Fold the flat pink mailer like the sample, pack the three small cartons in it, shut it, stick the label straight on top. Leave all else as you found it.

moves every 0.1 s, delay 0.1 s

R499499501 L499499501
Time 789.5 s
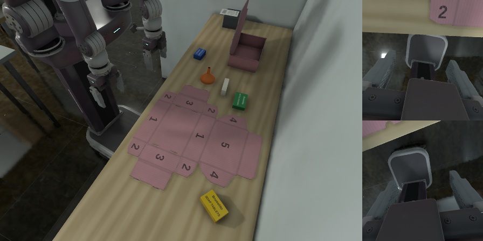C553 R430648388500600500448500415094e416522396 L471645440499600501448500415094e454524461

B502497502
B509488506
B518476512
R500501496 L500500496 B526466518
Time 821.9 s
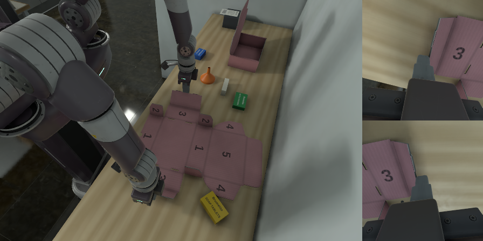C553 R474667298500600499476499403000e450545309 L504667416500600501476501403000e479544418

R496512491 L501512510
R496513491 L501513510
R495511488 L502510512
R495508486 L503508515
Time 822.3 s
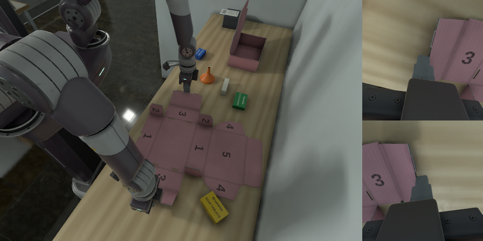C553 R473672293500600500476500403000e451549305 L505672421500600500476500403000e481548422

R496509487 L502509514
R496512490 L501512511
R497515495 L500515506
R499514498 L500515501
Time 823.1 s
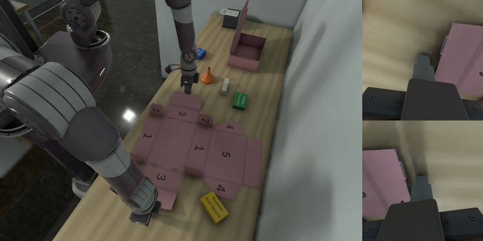C553 R472679289500600500476500403000e452556301 L506680425500600500476500403000e484555425

hold
R502498508 L498498494
R503497514 L497497488
R501497511 L497497490
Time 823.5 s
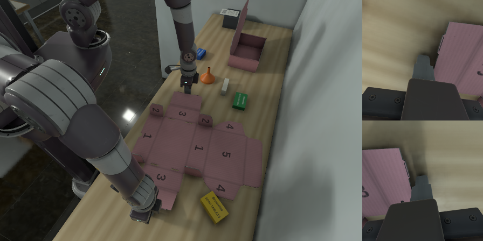C553 R472679292500600500476500403000e452555303 L505679422500600500476500403000e484555423

R500497505 L498497495
R499495504 L498495497
R500492505500500500500 L497493495
R500488508 L497489493
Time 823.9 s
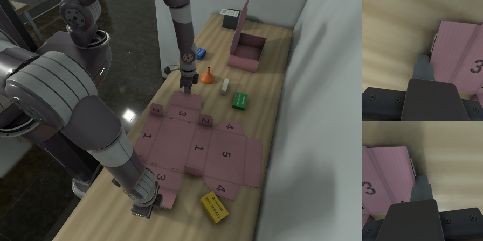C553 R473677293500600500476500403000e452553304 L505677421500600500476500403000e483553422

R501486511 L496486490
R502486514 L495485487
R502487516 L494487485
R503489517 L494489483
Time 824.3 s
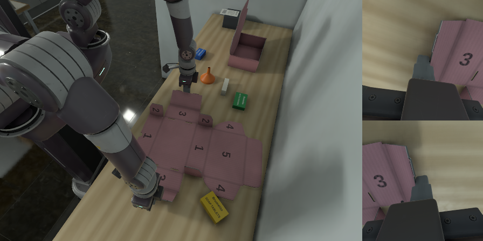C553 R474671298500600499476499403000e451548309 L504671416500600500476500403000e480547418

R503491518 L494491482
R504493520 L494493480
R504494522 L493494478
R504496523 L493496478
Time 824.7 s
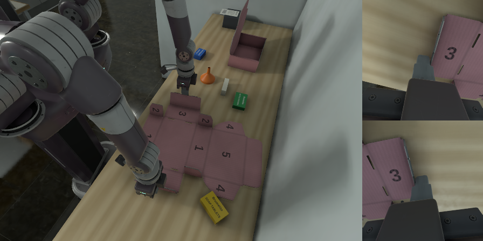C553 R476667306500600499476499403000e452545315 L502668408500600501476501403000e478544412

R504501523 L493501478
R505510525 L493510476
R506519526 L492519474
R505524521 L494524479
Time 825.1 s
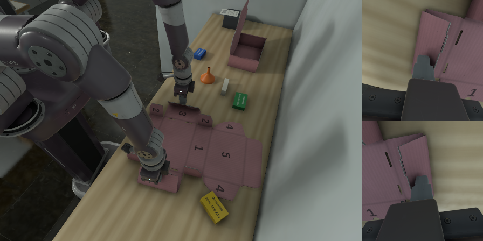C553 R478671317500600499476499403000e455548322 L499671398500600501476501403000e477548404

R503523514 L496523486
R501514508 L497513493
R499501501 L499501500
R496485490 L502486510
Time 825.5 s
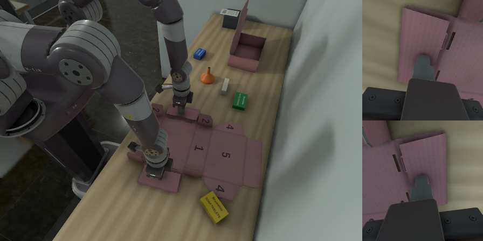C553 R479677320500600499476499403000e458553324 L498677394500600501476501403000e478553401

R493475479 L505475522
R491479467 L508478533
R489491461 L509491539
R492509467 L508509533
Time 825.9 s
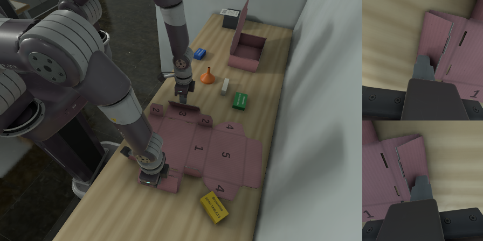C553 R476670308500600500476500403000e453547315 L501670406500600500476500403000e479546411

R495522478 L505523522
R497522490 L503522511
R498515496 L500515504
R498510500 L499510501
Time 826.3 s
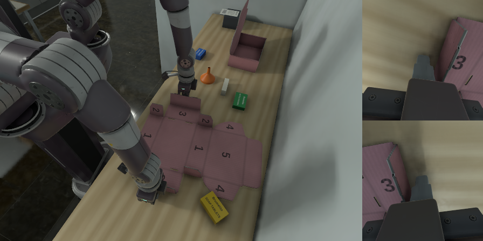C553 R475678302500600500476500403000e455554310 L503679412500600500476500403000e482554415

R498509500 L499509500
R499505500 L499505500
hold
hold
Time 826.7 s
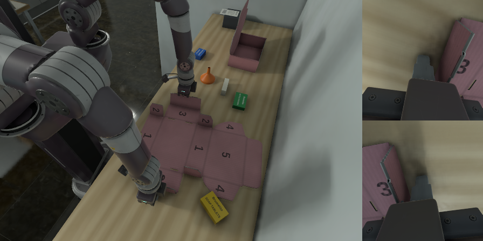C553 R475681302500600500476500403000e456556310 L503681412500600500476500403000e483556415

R503501512500501500500 L498501489500501500500
R505501522500502500500 L497501479
R503500518 L497500483500501500500
R501499508 L498499493
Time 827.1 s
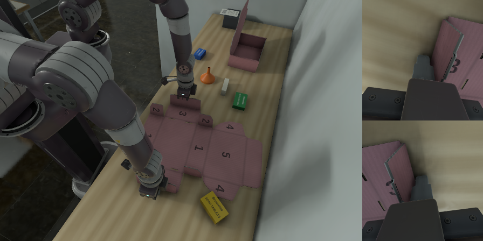C553 R476680308500600499474499403000e457556314 L502681407500600501474501403000e483556410

R500497503 L499496497
R500493503 L499493497
R499490503 L499490497
R499487504 L498488497
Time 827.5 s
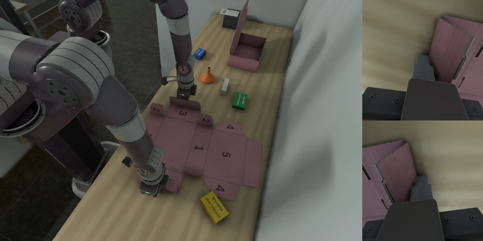C553 R476678308500600499474499404000e456554315 L502679407500600501474501403000e482554410

R500485505 L498485495
R501483507 L497483493
R502483510 L497482490
R503483513 L496483488
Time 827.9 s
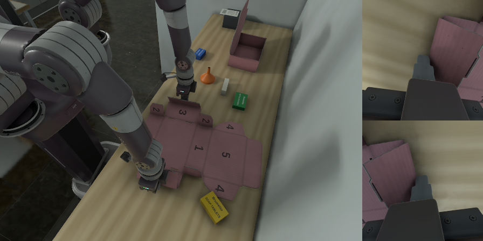C553 R477672310500600499474499404000e454548317 L502672405500600501474501403000e479548409

R504484517 L495485484
R504487521 L494487480
R505492525 L493492476
R505498523 L493498477
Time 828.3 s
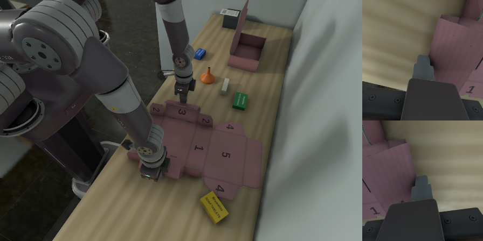C553 R478666317500600499474499404000e453544323 L500666397500600501474501403000e475544404

R502501503 L499501497
R494503482 L504502518
R490501472 L506501529
R491496470 L507496531
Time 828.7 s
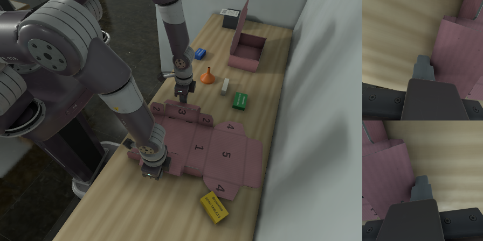C553 R477667313500600500474500403000e453544320 L501667401500600500474500403000e476544408

R492485473 L506485528
R493477479 L505478522
R495483488 L503483512
R498493496 L500493504
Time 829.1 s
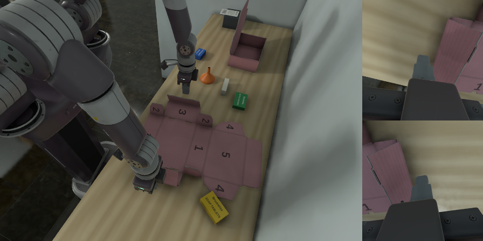C553 R475660304500600500474500403000e448539314 L503660410500600500474500403000e475539415

R500499499
hold
hold
L499499501
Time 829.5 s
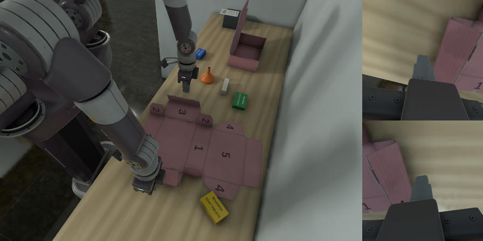C553 R475660304500600500474500403000e448539314 L503660410500600500474500403000e475539415

R496494503500495500512 L502492497500507500510
R492485508500485500500 L508480489500519500500
R489479511500479500515 L510473482500527500512
R487478513500477500500 L509474477499530500500
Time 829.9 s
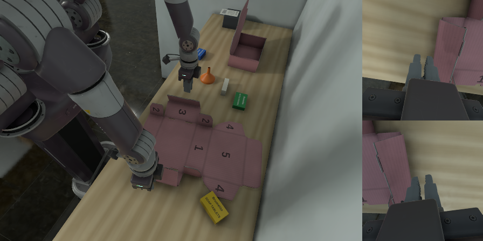C553 R473655307500600500492500400024e445534316 L506654406500600500453500412022e473535413

R487481514500476500511 L506481471498530500514
R488486514500477500500 L502490463496529499500
R488491515500477500511 L498497456494529499515
R487495516500477500500 L495500452494529499500
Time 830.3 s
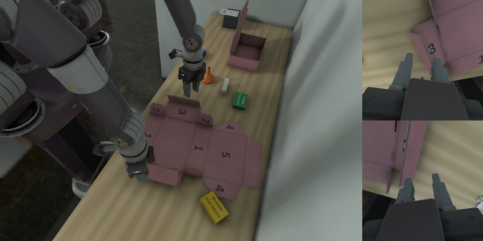C553 R467649313501600499527499404046e440528321 L508649391500600495419497441051e470534406

R487498518500477501512 L493503450493529500515
R487500518500477501500 L494506449492528499500
R487501518501477500510 L496511448491526498509
R487502518501477500500 L496517449489524498500
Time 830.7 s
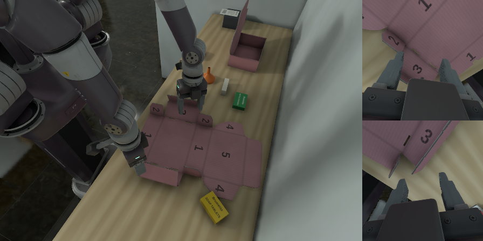C553 R462649320500600500558500419068e438526325 L506652369497599485402494480075e470539397

R488503518500477500510 L497522449488522498509
R489505519500477500500 L498524449488521497500
R491508519500477500508 L498525450488519497507
R492511518500477500500 L498526452488517498500
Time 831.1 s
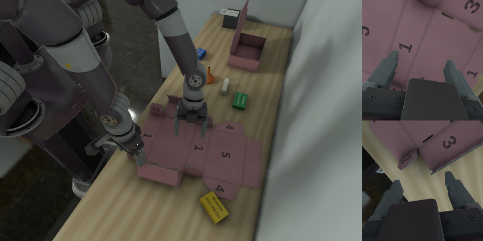C553 R458651328500600500583499444086e438527330 L506662347493596471401497512091e473552388

R495514517500477500506 L497528457491513498500
R497517517500477500500 L495532466494507498500
R498520514500482500500 L495529478497503499500
R499523507 L497520490
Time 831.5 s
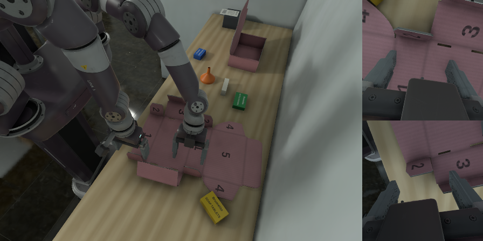C553 R456659334500600499596500473092e443533335 L504674332490593465404500526091e474568380

R499524502 L499512498
R499523500500500500500 L499508501
R499520500 L500505501
R499517501 L500504501
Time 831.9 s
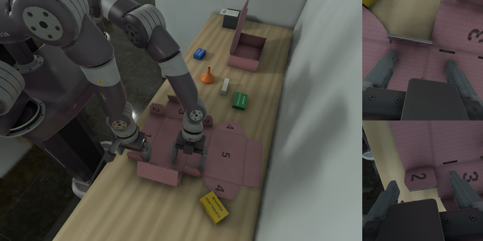C553 R456669335500600500597500475092e447542335 L504678332490593464403500526091e474571380

R499513501 L499504501
R499509500 L499504501
R499505500 L499505501
R500502500
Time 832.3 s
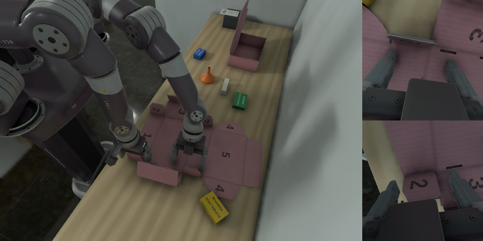C553 R456674335500600500597500475092e447547335 L504679332490593464403500526091e474572380

hold
hold
hold
R503500500500501500496 L499507501
R507500500 L499510501
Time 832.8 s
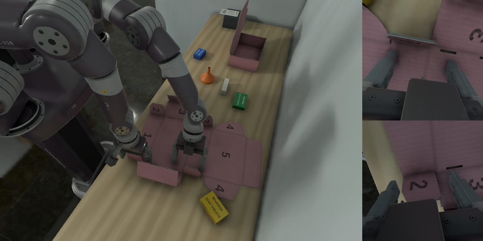C553 R457674335500600500597500474088e447547335 L504679332490593464403499526091e475573380

R509495500
R508490499
R509487498
R512487498
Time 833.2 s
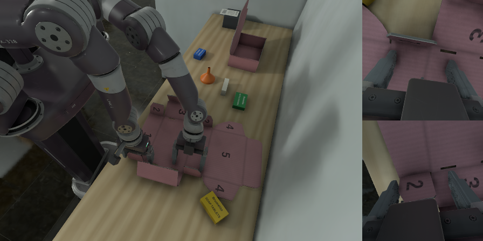C553 R459671334499600500596500474089e449544335 L504679332490593464403499526091e475573380

R514487498
R517488497500500499486
R518489497
R519490497500500498467
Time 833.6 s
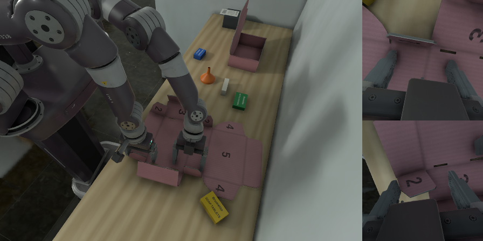C553 R464665334498600500596502474077e448541334 L505679332490593464403499526091e475573380

R521492497
R523499496500500497483
R523503495
R520508495 L498509501500500499494
